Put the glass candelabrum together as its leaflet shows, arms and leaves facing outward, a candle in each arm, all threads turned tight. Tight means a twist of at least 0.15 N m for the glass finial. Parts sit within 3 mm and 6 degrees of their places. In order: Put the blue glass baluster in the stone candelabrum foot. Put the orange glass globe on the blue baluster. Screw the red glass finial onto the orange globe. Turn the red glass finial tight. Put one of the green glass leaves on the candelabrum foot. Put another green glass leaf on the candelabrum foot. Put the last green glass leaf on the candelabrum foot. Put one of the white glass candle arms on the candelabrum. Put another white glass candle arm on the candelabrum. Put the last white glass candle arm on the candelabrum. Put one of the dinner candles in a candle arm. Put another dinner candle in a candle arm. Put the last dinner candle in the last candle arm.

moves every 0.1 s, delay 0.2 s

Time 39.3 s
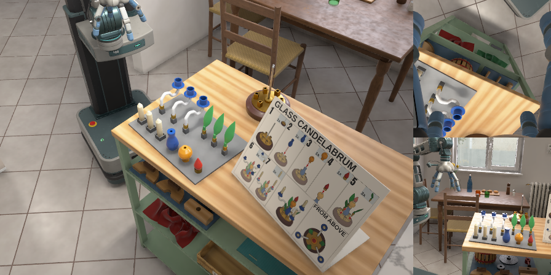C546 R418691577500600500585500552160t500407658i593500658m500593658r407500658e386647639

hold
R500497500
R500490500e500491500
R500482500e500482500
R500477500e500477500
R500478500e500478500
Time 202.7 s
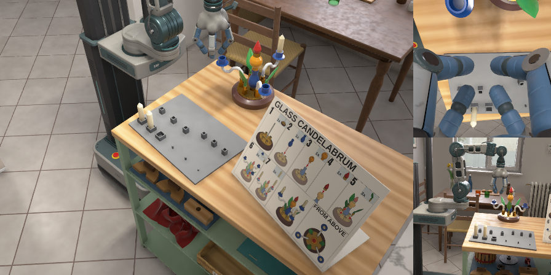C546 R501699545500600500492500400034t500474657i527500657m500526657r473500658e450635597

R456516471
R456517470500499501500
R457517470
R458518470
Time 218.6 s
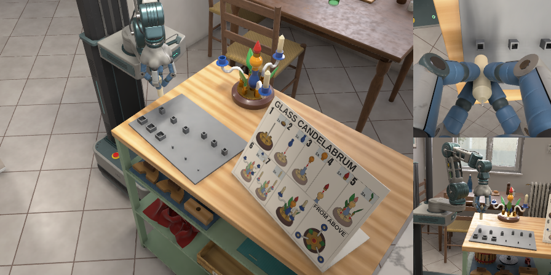C546 R458719531500600499493499400013t500483655i516500656m500515656r484500656e440636598

R545481529e502502512
R546482529501501500500
R545482530
R546482530
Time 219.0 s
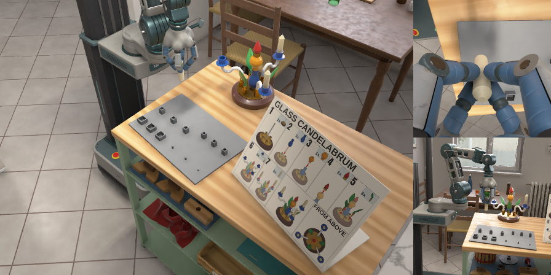C546 R477711543500600499493499400013t500483655i516500656m500515656r484500656e441638606

R546483530
R545484530500499499500
R544487529500498499500
R542491527
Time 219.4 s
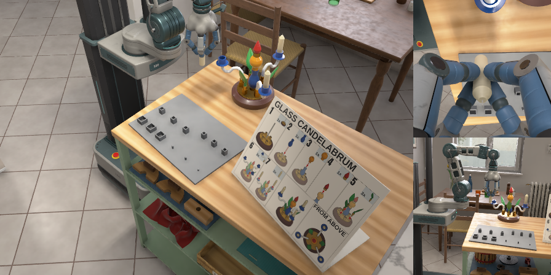C546 R498703558500600499492499400013t500483655i516500656m500515656r484500656e446637608

R533498521
R519506512500499500500
R507508505
hold
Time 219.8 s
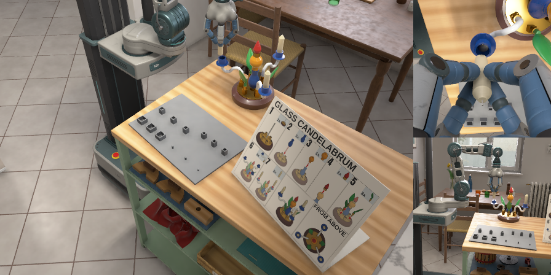C546 R512701567499600499494499400013t500483655i516500656m500515656r484500656e452635607

hold
hold
R500503499500500499500
R501506498500500498500
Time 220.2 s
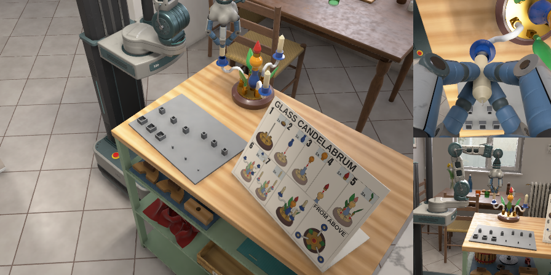C546 R513703567499600499494499400013t500483655i516500656m500515656r484500656e453635607

R500506499
R500506499
R500506500t500523486m500462469
R500506500
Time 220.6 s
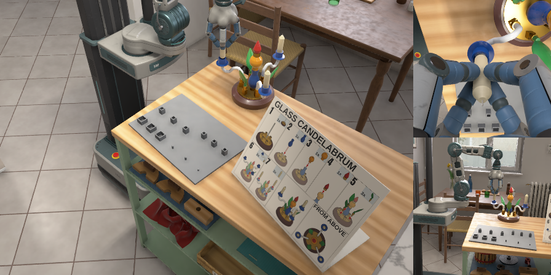C546 R513705567501600499494499400013t500483655i516500656m500515656r484500656e452635608

R501508500
R501509500
R501510499
R501510499
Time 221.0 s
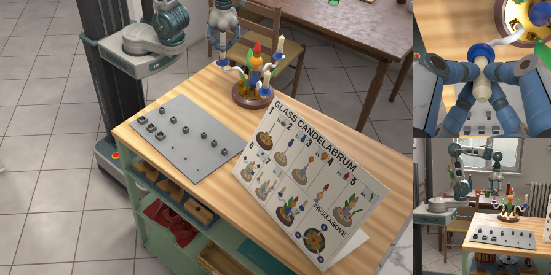C546 R513708567501600500494500400013t500483655i516500656m500515656r484500656e453635607

R500507500
hold
Ri461499469m500461468r539499469
Ri461499469r539499469
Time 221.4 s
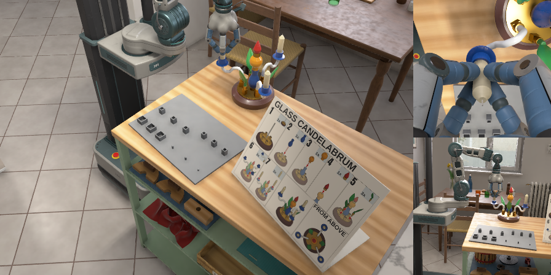C546 R513711567501600499494500400013t500483655i516500656m500515656r484500656e453635607

Ri461499469r539499469
Rt500512494i478500487m500478487r522500487
Rt500501500i501500500m500501500r499500500
Rt500498500i502500500m500502500r498500500
Rt500496500i504500500m500504500r496500500
Rt500493500i507500500m500508500r493500500
Rt500491501i509500501m500510500r492500500
R500500500t500494502i507500501m500507501
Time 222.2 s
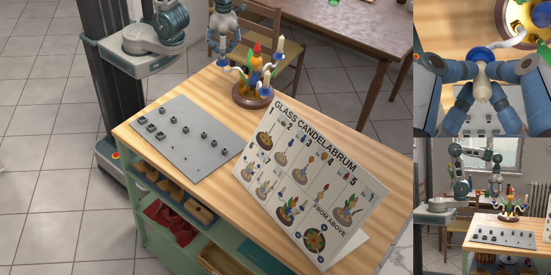C546 R513711567501600499494499400019t500481656i518500656m500518657r481500657e453635607

hold
Rr499500501
hold
hold
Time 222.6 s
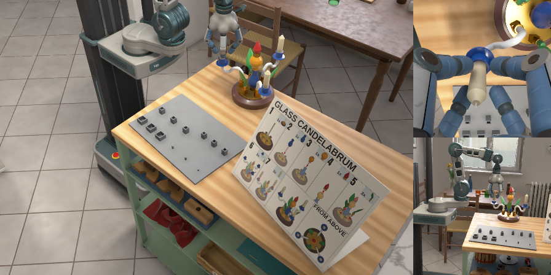C546 R513711567501600499494499400035t500473658i527500657m500527657r473500657e454635607

R500491500
R500481500
R500467500
R500456500t500495500i506500500m500506500r494500500
R499451500t500493500i508500500m500508500r492500500
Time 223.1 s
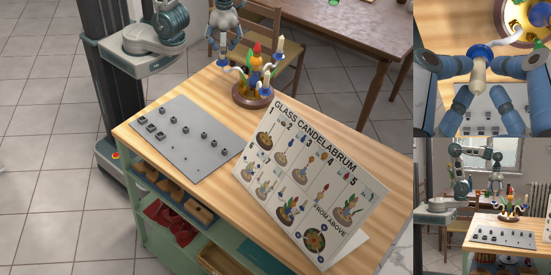C546 R513706567501600499494499400035t500473658i527500657m500527657r473500658e453635607

R498453501501500501500m500507500
R497464502
R497477502501500501500
R497489501
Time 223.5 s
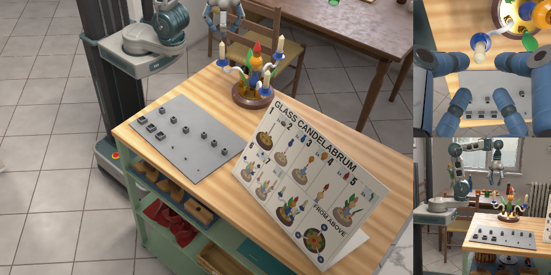C546 R513686567501600500494500400048t500466658i534500657m500534658r466500658e453635607

R499497500500500501500
hold
hold
hold
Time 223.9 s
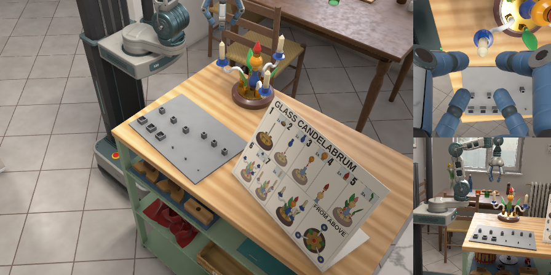C546 R512682567500600500494500400050t500466658i535500657m500534658r465500658e454635607

hold
hold
hold
hold
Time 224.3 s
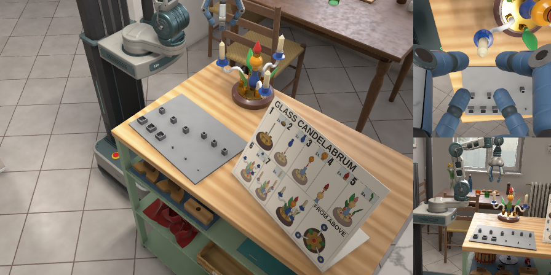C546 R512682567500600500494500400050t500466658i535500657m500534658r465500658e454635607

hold
hold
hold
hold
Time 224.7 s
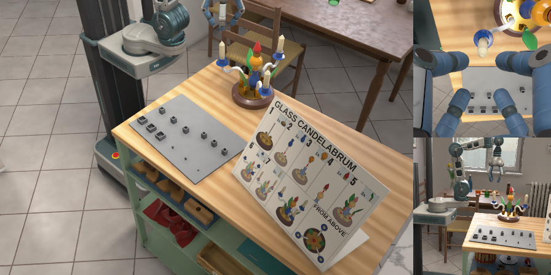C546 R512682567500600500494500400050t500466658i535500657m500534658r465500658e454635607

done
